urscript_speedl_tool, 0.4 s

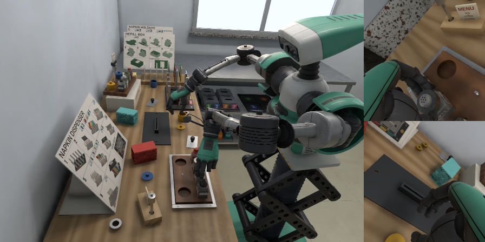R 17 641 1114, 0 100 0, -100 0 -7, 30, tips 15 24 124, 24 69 126, 6 69 125, -10 40 66, -22 39 59. L 120 668 711, 0 100 1, 22 -1 98, 32, tips 15 -23 125, 24 -70 126, 6 -71 125, -10 -40 64, -21 -39 58. Base. Camera 751, 4 53 85, 100 -7 0

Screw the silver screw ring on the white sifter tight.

speedl(in_tool([0.000, 0.000, 0.000, 0.00, 0.00, 0.00]), a=5) # right
rq_move(174) # right
set_thumb([0.000, 0.000, 0.000]) # right
set_index([0.000, 0.000, 0.000]) # right
set_middle([0.000, 0.000, 0.000]) # right
set_ring([0.000, 0.000, 0.000]) # right
set_little([0.000, 0.000, 0.000]) # right
speedl(in_tool([-0.002, 0.000, 0.002, 0.01, -0.02, 1.95]), a=5) # left
rq_move(212) # left
set_thumb([-0.001, -0.005, -0.004]) # left
set_index([-0.001, 0.005, -0.003]) # left
set_middle([0.000, 0.005, -0.002]) # left
set_ring([0.000, 0.000, -0.007]) # left
set_little([0.000, -0.003, -0.004]) # left
set_base([0.000, 0.000, 0.000])
